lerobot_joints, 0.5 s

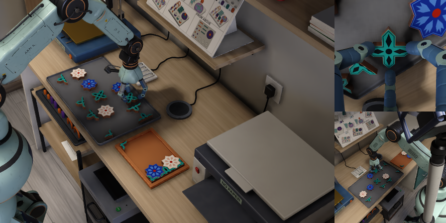R joints -5 47 89 -1 36 -12, 537 51 32, 0 0 -100, 95 30 0, 51, tips 0 -33 146, 29 17 147, -29 17 147. Torso joints 288. Base. Camera -239 -1265 1372, 43 59 -68, 82 -57 3
{"j1.pos": -5.1, "j2.pos": 47.5, "j3.pos": 89.3, "j4.pos": -0.6, "j5.pos": 36.1, "j6.pos": -12.1, "grip.pos": 36, "thumb_x.pos": 0.0, "thumb_y.pos": -33.2, "thumb_z.pos": 146.3, "index_x.pos": 29.1, "index_y.pos": 16.7, "index_z.pos": 146.6, "middle_x.pos": -29.2, "middle_y.pos": 16.7, "middle_z.pos": 146.6, "t1.pos": 287.7, "forward.pos": 0.0, "left.pos": 0.0, "turn_left.pos": 0.0}

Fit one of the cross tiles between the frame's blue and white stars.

{"j1.pos": -5.1, "j2.pos": 47.9, "j3.pos": 89.3, "j4.pos": -0.6, "j5.pos": 35.7, "j6.pos": -12.1, "grip.pos": 30, "thumb_x.pos": 0.0, "thumb_y.pos": -29.0, "thumb_z.pos": 146.2, "index_x.pos": 25.1, "index_y.pos": 14.8, "index_z.pos": 146.6, "middle_x.pos": -25.2, "middle_y.pos": 14.7, "middle_z.pos": 146.6, "t1.pos": 287.8, "forward.pos": -0.1, "left.pos": 0.1, "turn_left.pos": 0.0}
